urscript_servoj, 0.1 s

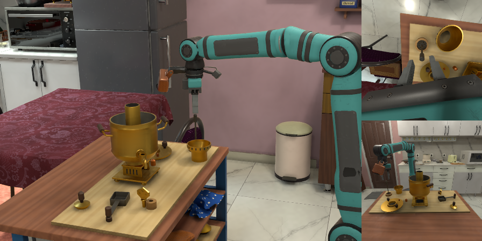R joints 36 3 95 0 82 -36, 565 -369 178, 0 0 -100, 0 100 0, 36. Camera 589 1465 722, 2 -95 -31, -100 -1 -3
servoj([0.6323, 0.0451, 1.6577, 0.0008, 1.4354, -0.6332])
rq_move(172)

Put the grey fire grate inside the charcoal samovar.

servoj([0.6310, 0.0471, 1.6894, 0.0008, 1.3998, -0.6320])
